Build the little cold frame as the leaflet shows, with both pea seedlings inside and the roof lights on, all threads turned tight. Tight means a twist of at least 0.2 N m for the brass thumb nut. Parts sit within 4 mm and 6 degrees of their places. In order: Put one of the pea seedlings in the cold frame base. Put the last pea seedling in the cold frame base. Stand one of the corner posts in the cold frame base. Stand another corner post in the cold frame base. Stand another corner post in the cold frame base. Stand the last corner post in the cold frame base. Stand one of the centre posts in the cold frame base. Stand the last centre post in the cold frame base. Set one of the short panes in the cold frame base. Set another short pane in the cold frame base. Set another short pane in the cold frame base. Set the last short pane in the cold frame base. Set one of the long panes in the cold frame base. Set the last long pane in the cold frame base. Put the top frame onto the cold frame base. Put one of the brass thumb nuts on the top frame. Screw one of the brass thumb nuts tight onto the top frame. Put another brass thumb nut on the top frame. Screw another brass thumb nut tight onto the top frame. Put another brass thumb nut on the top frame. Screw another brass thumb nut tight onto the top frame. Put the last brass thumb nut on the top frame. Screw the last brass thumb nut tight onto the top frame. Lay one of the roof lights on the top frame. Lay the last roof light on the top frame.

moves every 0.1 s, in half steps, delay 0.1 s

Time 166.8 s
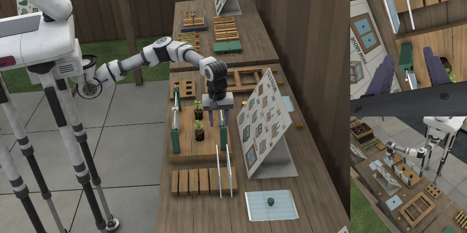C534 R514714531499600501400499503044e468663607

R485518399499500498500
R488540417
R491556438
R495560464
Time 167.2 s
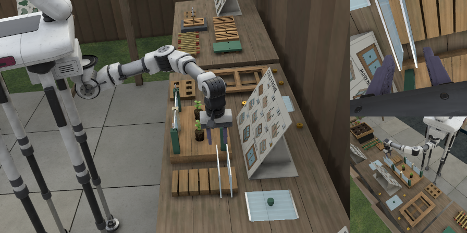C534 R511724512500600501400500503044e469667592

R498550483
R499532496
R498516500
R500506500
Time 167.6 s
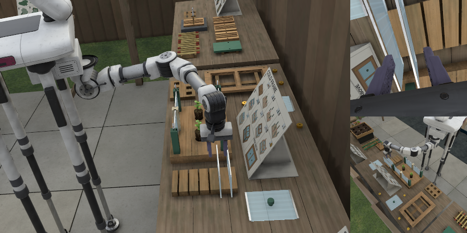C534 R510730511500600500400500503044e470671591

hold
hold
hold
R500508500500500500478
R500520502
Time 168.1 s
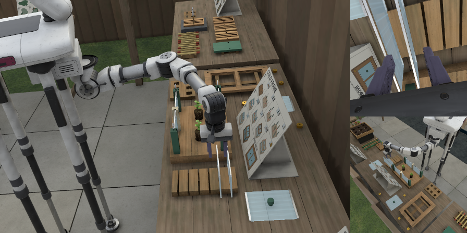C534 R511730511500600500400500503044e470672591

R500538502
R500548502500500502500
R500546502
R502538500
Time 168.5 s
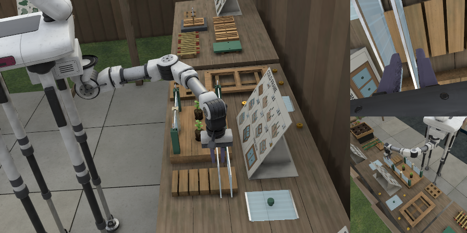C534 R510739511499600500400499503022e471676591

R500526500
R500514500
hold
hold
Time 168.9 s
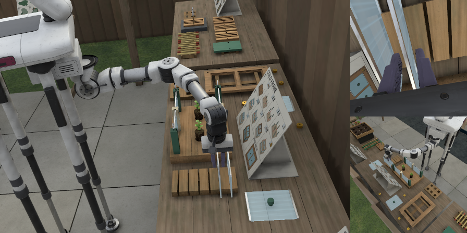C534 R511743511499600500400499503022e471678591

hold
R500500500500500500478
hold
hold
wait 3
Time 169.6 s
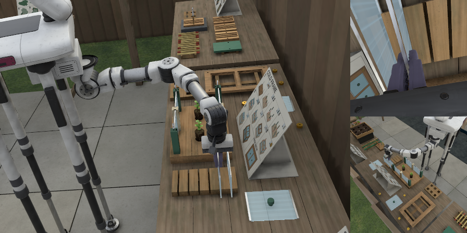C534 R510743511499600500400499503003e471678591

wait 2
R500492500
R500480500
R498458500
R497438503500496500500
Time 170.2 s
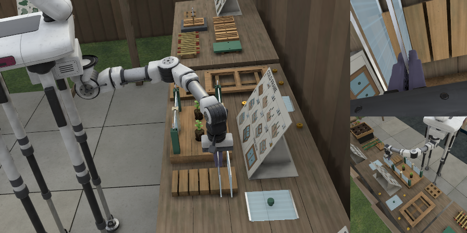C534 R510739511499600500400499503003e471676592

R495420511500486500500
R492412525500476500500
R484418537500460500500
R479428548500446500500
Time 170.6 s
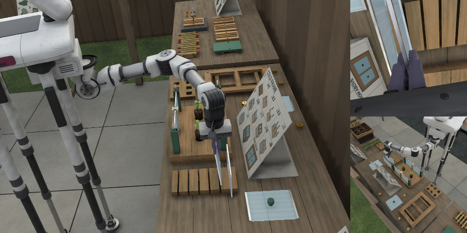C534 R509723514500600500401500489003e469666597

R478436554500438502500
R477438558500434502500
R475438558500434502500
R475438558500434502500e476460554
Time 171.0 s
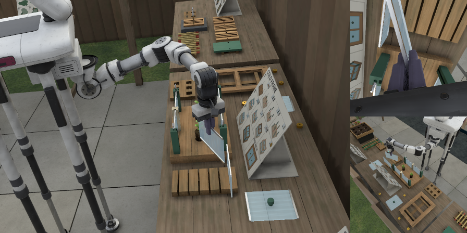C534 R504709526500600499416500446003e465656609

R477438558502436500500e473460551
R477440558502436500500e471462548
R477440556500436502500e477482548
R478446554500438502500e476484545
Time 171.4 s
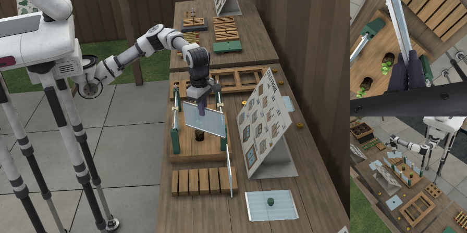C534 R499695538501600500451500413003e460649620

R481466551500444500500e475480541
R483490543502450500500e477486540
R486524531500462502500e495520534
R493550521500476502500e507544529
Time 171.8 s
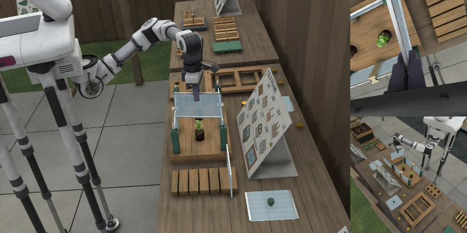C534 R495690549500600500488500401003e456648629

R497558512500488500500
R499548506500494500500
R498530501
R500514500
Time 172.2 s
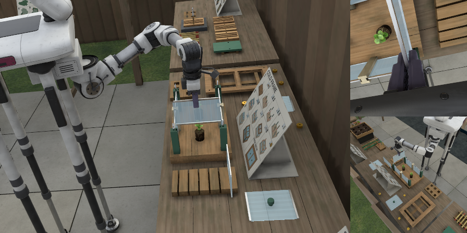C534 R495701551500600500497500400003e457654632

R500506500
R500502500
hold
hold
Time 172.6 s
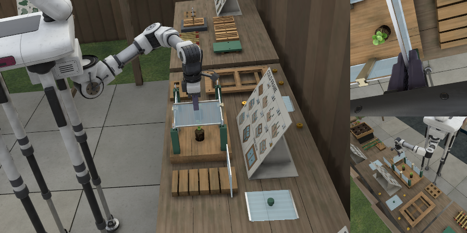C534 R495702551500600500497500400003e457655632

R500504498502500500500
R500510498
R500518498
R500524500
R500528500
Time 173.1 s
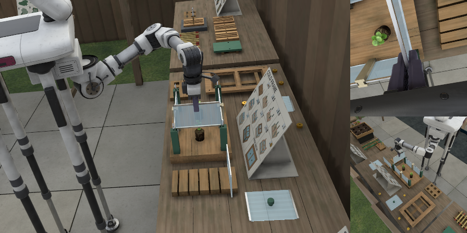C534 R495705550500600501497501400003e458656632

R502532500
R500542500
R500554500
R500566500
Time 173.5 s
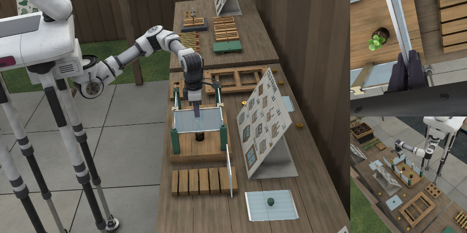C534 R495713551500600501497501400003e459660633

R500572500
R500568500
R500560500
R500546500
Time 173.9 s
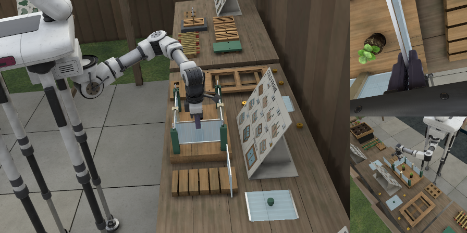C534 R495728551500600501497501400003e460666633

R500534498
R500520500
R500510500
hold
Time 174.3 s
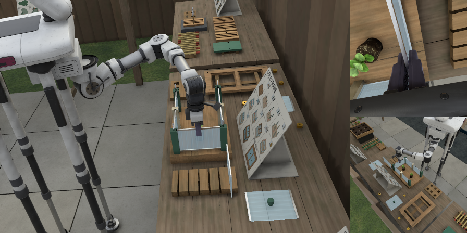C534 R495734550500600501497501400003e461669633

hold
R502502500500500500540
R502502500500500500540
R502502500500500500540
R500502500500500500540
R500502500500500500540
R500502500500500500540
R502502500500500500540
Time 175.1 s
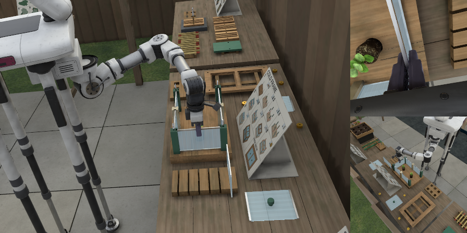C534 R495734550500600501497501400010e461669633

R500500500500500500527
R500500500
hold
hold
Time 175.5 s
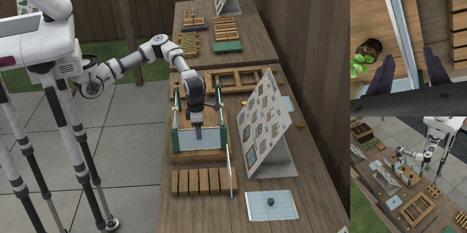C534 R495734551500600501497501400043e461669633

hold
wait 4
R500492500
R500480500
R503460497500504500500
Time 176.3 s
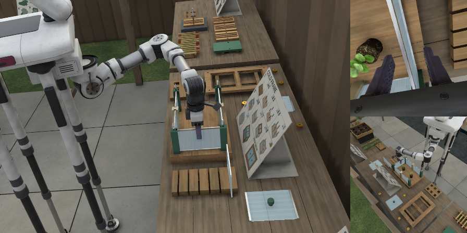C534 R495733550500600501497501400044e461668633

R506448491500510500500
R514450479500524500500
R521460466500538500500
R530476454502552500500
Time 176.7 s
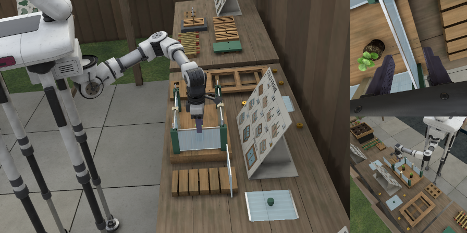C534 R498722545500600501476501403044e462664629

R534490447500560500500
R538496442500564500500
R538496442500566498500
R538496442500566498500
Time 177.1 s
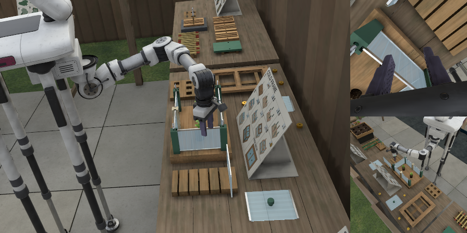C534 R505721534500600501438500421044e467666615

R538496442499566498500
R540496440498568500500
R540494442500566498500
R537496443500564498500
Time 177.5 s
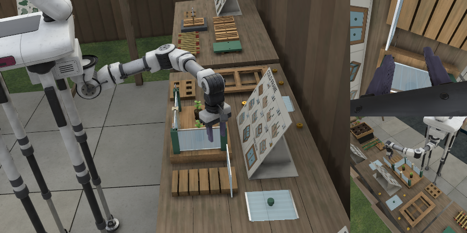C534 R513720522500600500408500460044e470669600

R534500447500562498500
R530514454500552500500
R523528465498540500500
R514540479499524498500
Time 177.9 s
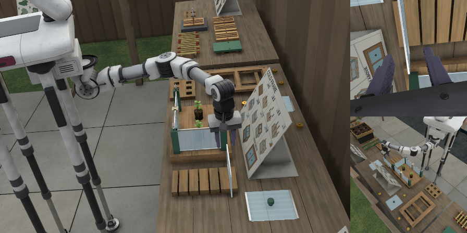C534 R519723512499600500400499497044e470672587

R507540489500512498500
R503528497
R500514498
R500506500
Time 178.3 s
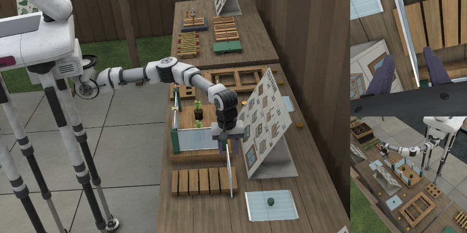C534 R520729510500600500400500503044e470675585

hold
hold
R500508502500500500478
R500516502
R501528502500500502500
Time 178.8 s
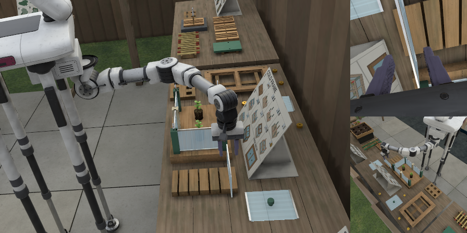C534 R520730511500600500400500503044e470676586

R501536502
R500542502
R500542500
R500534500
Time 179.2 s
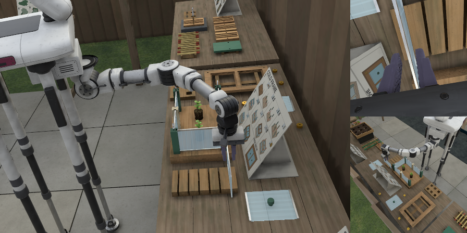C534 R520739511499600500400499503022e471680586

R500524500
R500516500
R500508500
R500504500
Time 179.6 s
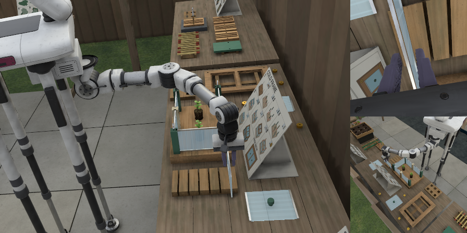C534 R520743511499600500400499503022e471682586

hold
hold
hold
R500498500500500500478
hold
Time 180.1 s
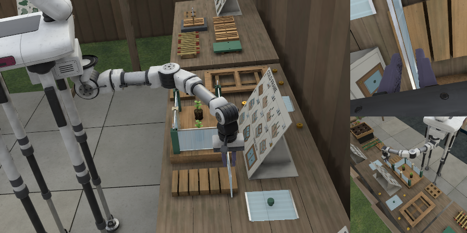C534 R520743511499600500400499503022e471682586

hold
hold
hold
hold
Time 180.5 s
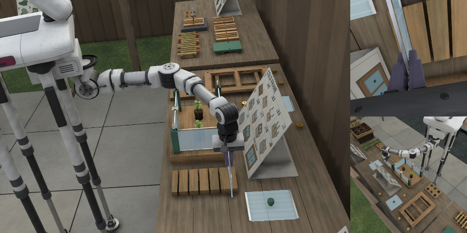C534 R520743511499600500400499503003e471682586

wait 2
R500490500
R500476500
R500452500
R500432502
R499410504
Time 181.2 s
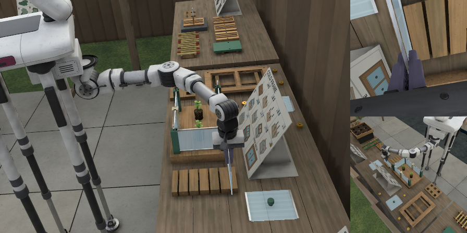C534 R520736511499600500400499503003e470677586

R498396508500502500500
R496390516500506500500
R494390525500510500500
R492396541502516500500
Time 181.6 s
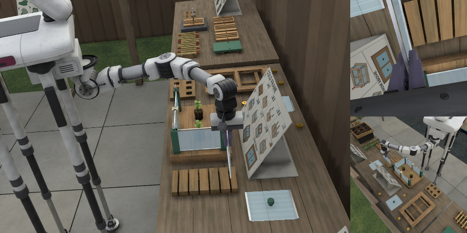C534 R520714514499600500400499506003e469666588

R488404557502522500500
R484418572500526500500e490466563
R482434586500532500500e491476576
R481454598502536500500
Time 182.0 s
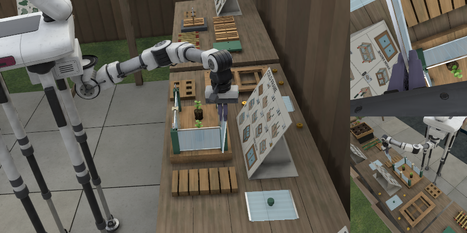C534 R517694527500600500403500523003e467658600

R479468606502540500500
R476482609502542500500
R476490611502542500500
R478494612502542500500e463496598
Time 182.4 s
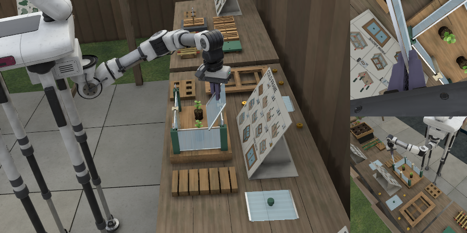C534 R513688549500600500414500550003e462657622

R478494612501542502500e453488595
R478494612501542502500e452496589
R478494612502542500500e452504585
R478494612502542500500e440492580
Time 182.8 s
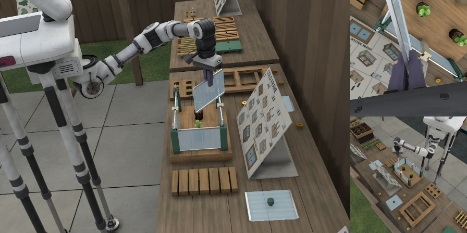C534 R508686573500600500433500575003e452656641

R478494612502542500500e438490573
R478492612500540500500e439500569
R478492612500542500500e432492563
R478494612501542502500e434494555
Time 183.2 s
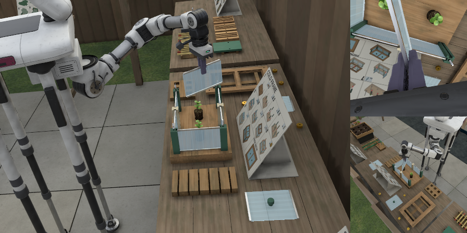C534 R503684597501600500459501591003e438654657

R476494609502542500500e440504551
R479506606502540500500e434500547
R481522600502538500500e437508544
R484548578502530500500e453530540
